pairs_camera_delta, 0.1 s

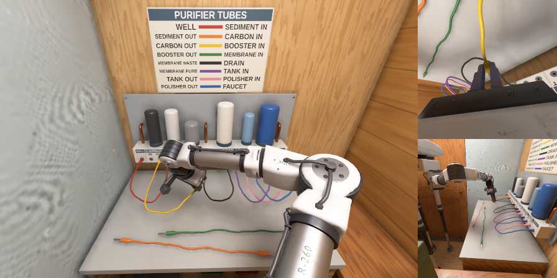R -46 180 660, 25 62 75, -84 -25 49, 13. Base. Head 0 28. Camera 619, 0 -88 -47

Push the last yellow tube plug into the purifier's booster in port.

position x=-35 y=-27 z=+27 rotation rx=+0.5 ry=-13.7 rz=-7.3 grip=-12 | base forward=+0 left=+0 turn_left=+0.0 | head pan=+0.1 tilt=+0.1
